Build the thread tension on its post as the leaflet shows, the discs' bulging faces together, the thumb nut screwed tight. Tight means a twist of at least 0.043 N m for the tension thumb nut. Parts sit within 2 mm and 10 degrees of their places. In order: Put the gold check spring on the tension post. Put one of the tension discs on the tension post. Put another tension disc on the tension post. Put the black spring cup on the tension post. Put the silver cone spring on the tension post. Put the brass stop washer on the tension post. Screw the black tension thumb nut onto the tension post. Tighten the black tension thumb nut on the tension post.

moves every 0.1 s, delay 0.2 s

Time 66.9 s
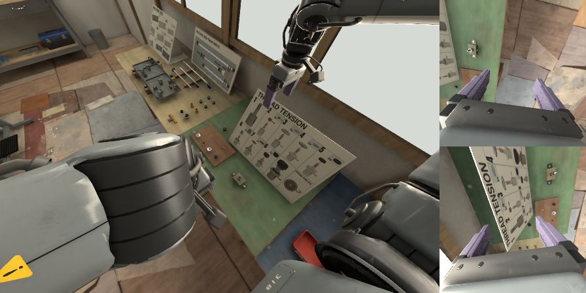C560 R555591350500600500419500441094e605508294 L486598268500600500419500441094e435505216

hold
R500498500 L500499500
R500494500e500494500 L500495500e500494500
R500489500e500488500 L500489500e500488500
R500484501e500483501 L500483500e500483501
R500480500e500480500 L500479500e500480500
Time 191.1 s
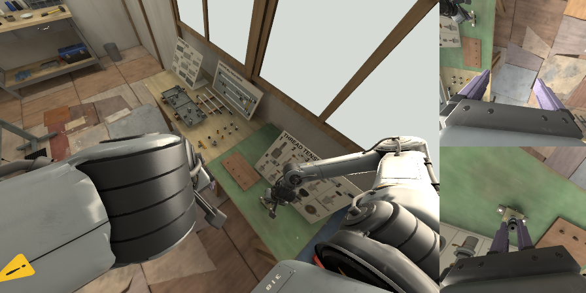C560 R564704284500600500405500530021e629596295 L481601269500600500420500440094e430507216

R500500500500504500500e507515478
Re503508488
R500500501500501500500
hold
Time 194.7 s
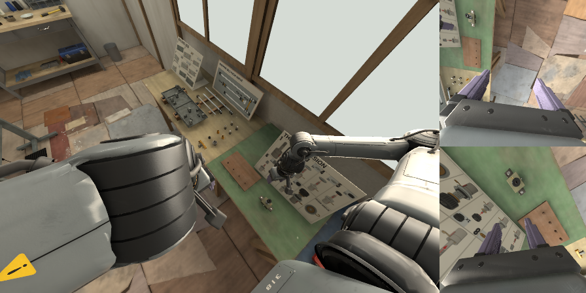C560 R567682305501600500401501486050e633584294 L481601269500600500420500440094e430507216

done
